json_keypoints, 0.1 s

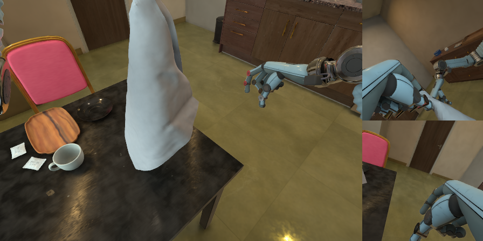R 575 -196 1028, -11 24 -97, 91 42 0, 28, tips 17 53 128, 16 124 127, 7 70 82, -9 63 72, -20 61 63. L 507 101 1307, 1 -26 -97, -4 96 -26, 0, tips 20 -80 126, 18 -93 127, 7 -62 76, -10 -65 58, -22 -63 51. Head 3 46. Camera 119 4 1378, 69 4 -72, 5 -100 0
{"right": {"points": [587.9, -224.2, 1144.3, 553.7, -205.9, 1028.2, 596.8, -185.9, 1028.4], "thumb": [16.7, 52.7, 128.1], "index": [16.3, 123.9, 127.5], "middle": [6.5, 69.6, 81.9], "ring": [-9.2, 62.7, 72.1], "little": [-20.4, 60.7, 63.1]}, "left": {"points": [505.8, 132.1, 1423.3, 506.1, 110.3, 1304.8, 506.9, 91.0, 1310.1], "thumb": [19.9, -80.3, 126.2], "index": [18.1, -92.9, 126.9], "middle": [6.9, -61.9, 75.6], "ring": [-10.0, -64.6, 57.8], "little": [-22.2, -62.8, 50.6]}, "head": [0.053, 0.803]}

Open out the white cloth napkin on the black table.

{"right": {"points": [587.8, -224.2, 1144.3, 554.1, -205.6, 1028.3, 596.3, -186.0, 1028.5], "thumb": [16.2, 52.6, 128.0], "index": [16.3, 124.1, 127.5], "middle": [6.6, 69.3, 82.1], "ring": [-9.3, 62.7, 72.1], "little": [-19.7, 60.8, 62.6]}, "left": {"points": [505.6, 132.3, 1423.2, 506.0, 110.4, 1304.8, 506.8, 91.1, 1310.1], "thumb": [17.9, -101.6, 115.9], "index": [22.4, -69.6, 117.2], "middle": [8.0, -62.5, 72.9], "ring": [-10.4, -64.7, 58.0], "little": [-21.3, -62.5, 50.8]}, "head": [0.054, 0.803]}
